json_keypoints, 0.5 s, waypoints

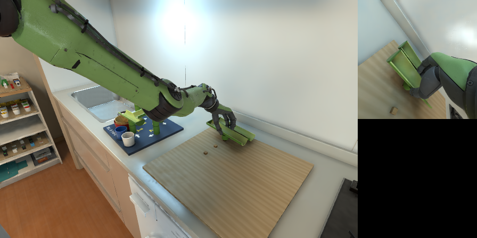R 456 -637 69, -26 -24 -94, 66 -75 1, 38, tips 16 21 124, 20 73 125, 3 75 125, -12 67 121. Base. Camera -275 -431 532, 88 0 -48, -2 -100 -3
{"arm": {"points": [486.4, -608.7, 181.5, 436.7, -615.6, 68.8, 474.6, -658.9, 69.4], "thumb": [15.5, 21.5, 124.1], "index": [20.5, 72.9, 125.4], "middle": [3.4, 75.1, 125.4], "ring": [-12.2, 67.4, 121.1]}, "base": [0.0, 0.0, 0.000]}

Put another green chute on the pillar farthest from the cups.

{"arm": {"points": [475.4, -581.3, 362.0, 430.1, -569.6, 249.5, 438.8, -611.6, 249.8], "thumb": [17.1, 45.4, 117.4], "index": [20.1, 56.8, 121.5], "middle": [3.8, 65.5, 123.1], "ring": [-12.2, 67.4, 121.2]}, "base": [0.3, 0.0, 0.000]}
